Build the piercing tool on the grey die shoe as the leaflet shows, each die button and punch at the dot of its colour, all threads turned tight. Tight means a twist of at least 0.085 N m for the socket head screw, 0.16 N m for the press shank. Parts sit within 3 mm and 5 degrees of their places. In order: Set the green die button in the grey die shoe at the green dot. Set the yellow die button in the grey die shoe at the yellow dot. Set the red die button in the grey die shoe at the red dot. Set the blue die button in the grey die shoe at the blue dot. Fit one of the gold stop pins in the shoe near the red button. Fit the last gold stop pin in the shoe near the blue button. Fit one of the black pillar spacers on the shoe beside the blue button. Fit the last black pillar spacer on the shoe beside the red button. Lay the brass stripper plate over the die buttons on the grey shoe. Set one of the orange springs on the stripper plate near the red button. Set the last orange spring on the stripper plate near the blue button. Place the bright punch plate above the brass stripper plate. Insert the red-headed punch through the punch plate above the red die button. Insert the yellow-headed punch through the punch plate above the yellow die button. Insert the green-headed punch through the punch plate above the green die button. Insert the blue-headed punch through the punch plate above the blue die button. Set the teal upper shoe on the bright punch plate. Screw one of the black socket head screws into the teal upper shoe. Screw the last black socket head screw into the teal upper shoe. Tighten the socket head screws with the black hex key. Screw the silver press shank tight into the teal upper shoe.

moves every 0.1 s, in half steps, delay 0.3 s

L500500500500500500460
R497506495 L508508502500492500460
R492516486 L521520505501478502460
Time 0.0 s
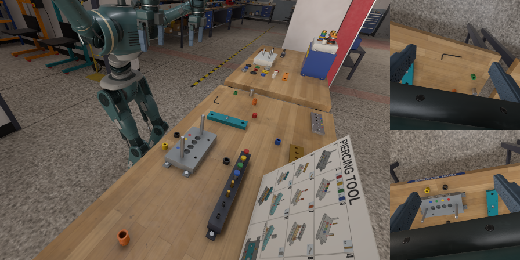C537 R458551451501600501540499592110e389497423 L502561519500600500540500592110e505519594

R487530475 L539536509502460504460
R481544465 L553550510500444504460
R475552459 L561558512500436504460
R473556453 L564560513500432504468
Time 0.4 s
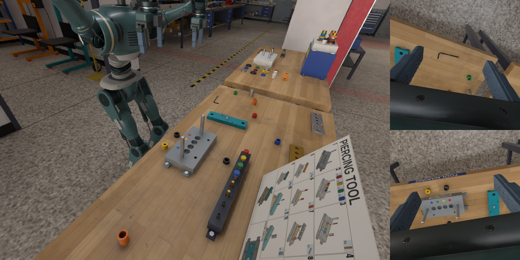C537 R457554449501600501540499592110e388498422 L505564520499600500529500596086e505520594

R472558452 L566562512498430505500e506524511
R473558451 L565560511498432505500e505522509
R473560451 L566562512498432505500e506524506
R474558452498498501500 L566560512497434504500e506526503
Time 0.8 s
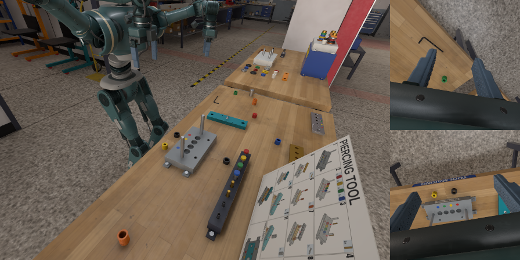C537 R452565440501600501540499591110e382506416 L518576522495600499481500598050e507527597

R474556457 L567560511497432504500
R477554462 L567560511496430502500
R485546472 L567562510495432503500
R491538482 L567562511494432501500
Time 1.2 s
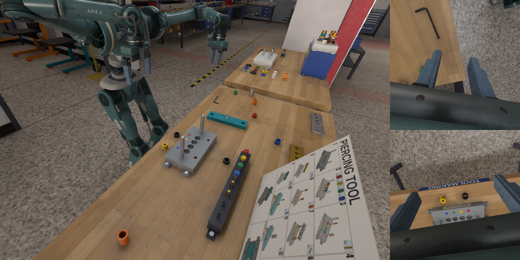C537 R446578429501600500540499592110e375518410 L533590525493600494435500576040e508532598

R496522493 L567560511496432500500
R497508499 L567560511496432500500
L567560511496432500500
R500500500 L566562512495432498500
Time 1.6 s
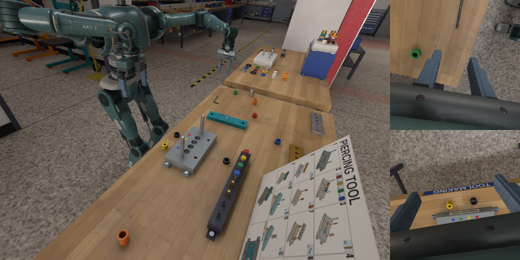C537 R443588424501600500540500592110e370527408 L548603527495599487406500533040e510539597

L563560511494434497500
L560560511494434497500
L549552507496444497500
L532542505498458496500
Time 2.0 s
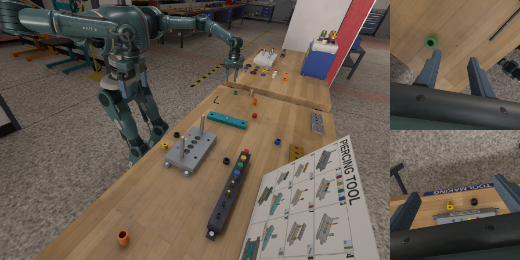C537 R443588424501600500540500592110e370527408 L562616529503598483402500482040e511546594

L518526504499476498500
L507510501499490498500
hold
hold
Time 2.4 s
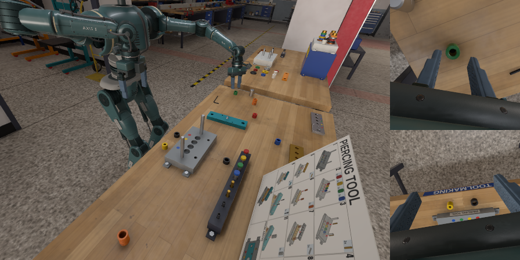C537 R443588424501600500540500592110e370527408 L572627531511598483415500447040e511553589

L500500500
L500510500
L501520497
L503524496
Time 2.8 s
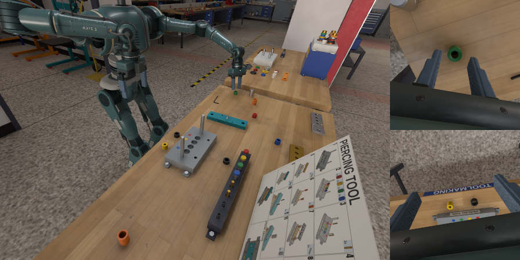C537 R443588424501600500540500592110e370527408 L572627531512598483416500445040e511554589

L502522499
L499514498
L500504500
L500500500
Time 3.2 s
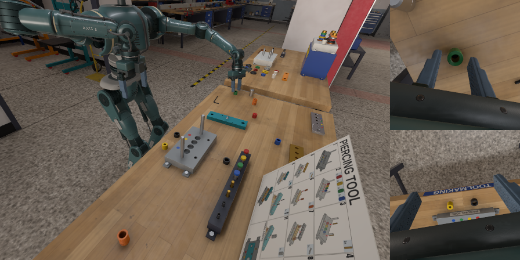C537 R443588424501600500540500592110e370527408 L572631531512598483416500445040e511556587

L500500500500500500473
L500500500
hold
hold
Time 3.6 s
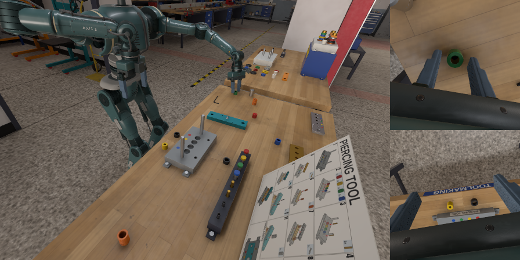C537 R443588424501600500540500592110e370527408 L572633530512598483416500446040e511557587

hold
hold
hold
hold
